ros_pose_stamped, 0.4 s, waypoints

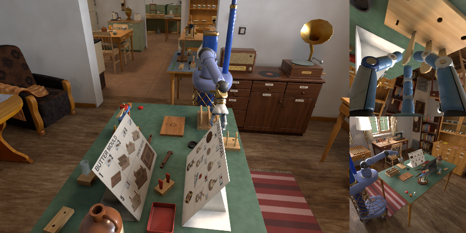R 797 40 116, 50 0 -87, 1 100 0, 25, tips 0 -20 147, 18 10 147, -17 10 147. Base. Camera 1879 -122 801, -87 -8 -49, -10 100 1
pose: {position: {x: 0.7970, y: 0.0401, z: 0.1164}, orientation: {x: 0.005, y: 0.966, z: 0.001, w: 0.257}}
gripper: {position: 0.0246}
thumb: {thumb_x: 0.0000, thumb_y: -0.0201, thumb_z: 0.1468}
index: {index_x: 0.0179, index_y: 0.0103, index_z: 0.1468}
middle: {middle_x: -0.0172, middle_y: 0.0104, middle_z: 0.1471}
base: {forward: 0.0000, left: 0.0000, turn_left: 0.000}

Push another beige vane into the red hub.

pose: {position: {x: 0.8053, y: 0.0405, z: 0.1020}, orientation: {x: 0.004, y: 0.966, z: 0.000, w: 0.259}}
thumb: {thumb_x: 0.0000, thumb_y: -0.0204, thumb_z: 0.1464}
index: {index_x: 0.0173, index_y: 0.0109, index_z: 0.1460}
middle: {middle_x: -0.0177, middle_y: 0.0098, middle_z: 0.1472}
base: {forward: -0.0002, left: -0.0008, turn_left: -0.001}
